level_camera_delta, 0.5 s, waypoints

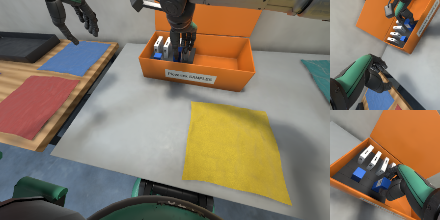R 36 256 411, 0 100 1, 29 -1 96, 25, tips 16 28 124, 22 68 125, 4 69 125, -13 64 121, -28 66 109. L -247 151 356, -21 97 15, -60 -1 -80, 45, tips 15 -17 124, 21 -77 126, 4 -77 126, -13 -78 122, -27 -79 110. Base. Head 12 44. Camera 360, -5 86 52, 100 6 0

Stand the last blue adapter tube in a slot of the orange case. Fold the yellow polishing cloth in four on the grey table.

R500501501500500500485t501513497i499491497m500495498r500500500l500500500 L500500500500500500499t500500500i500500500m500500500r500501500l500501500 B500500500
